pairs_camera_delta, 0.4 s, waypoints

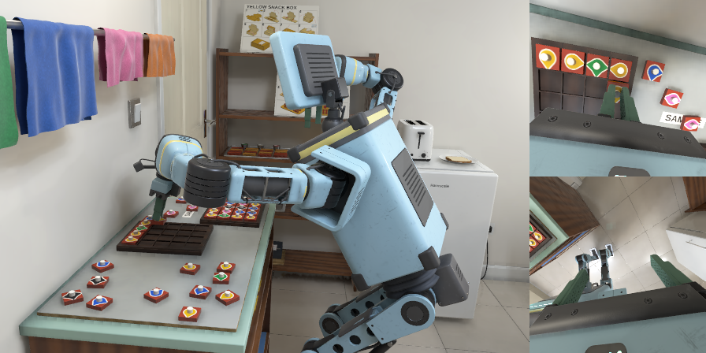R 186 -208 1738, -3 96 27, 43 -23 87, 110. L -315 113 1328, -29 91 29, 12 -26 96, 11. Base. Camera 1392, 3 -96 -27

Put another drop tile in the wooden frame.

R: position x=+0 y=+0 z=+0 | L: position x=+1 y=+11 z=+3 rotation rx=+0.0 ry=-0.5 rz=-0.1 grip=-10 | base forward=+0 left=+0 turn_left=+0.0
